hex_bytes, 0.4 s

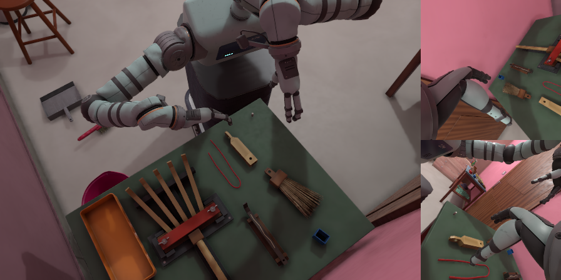R -34 810 436, 38 92 2, 92 -38 13, 81, tips 13 -10 103, 18 89 104, 3 90 105. L 132 629 400, 0 100 0, -34 0 94, 81, tips 13 10 103, 18 -89 104, 3 -90 105. Base. Camera 947, -5 90 43, 100 5 0

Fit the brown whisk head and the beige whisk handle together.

8169F38D49607484660008008008008008008008008008007FF7FF800800800800000800800800800800800800800800800800800
